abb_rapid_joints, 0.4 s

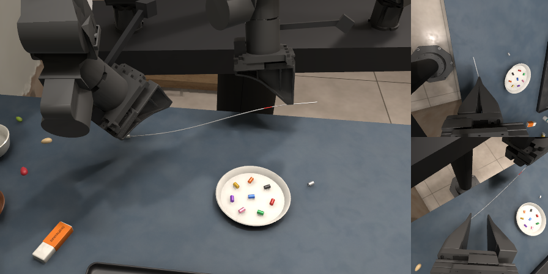R joints -1 39 81 81 65 39, 382 -211 103, -32 43 -85, 72 69 7, 34. L joints 54 34 85 54 108 -43, 361 18 79, 31 9 -95, 95 -12 30, 0. Camera 913 -154 525, -72 3 -70, 3 100 1
T_ROB_R: MoveAbsJ [-1.3,39.4,80.7,81.0,65.3,39.1], vmax, fine, tool0;
T_ROB_R: g_MoveTo 34.4;
T_ROB_L: MoveAbsJ [54.4,34.4,85.4,53.8,107.8,-42.6], vmax, fine, tool0;
T_ROB_L: g_MoveTo 0.0;

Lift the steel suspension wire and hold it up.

T_ROB_R: MoveAbsJ [4.4,43.0,80.0,84.1,45.2,67.5], vmax, fine, tool0;
T_ROB_R: g_MoveTo 34.5;
T_ROB_L: MoveAbsJ [57.9,31.7,87.1,50.8,120.3,-47.3], vmax, fine, tool0;
